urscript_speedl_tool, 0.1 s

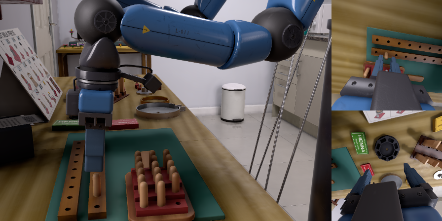R -220 150 1108, 0 100 0, -18 0 98, 94. L -117 232 549, -9 100 -1, -15 0 99, 22. Base. Camera 316, 0 26 97, 100 0 0

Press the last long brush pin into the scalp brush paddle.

speedl(in_tool([0.000, 0.000, 0.000, 0.00, 0.00, 0.00]), a=5) # right
rq_move(0) # right
speedl(in_tool([-0.008, 0.000, 0.056, 0.00, 0.00, 0.00]), a=5) # left
rq_move(194) # left
set_base([0.000, 0.000, 0.00])
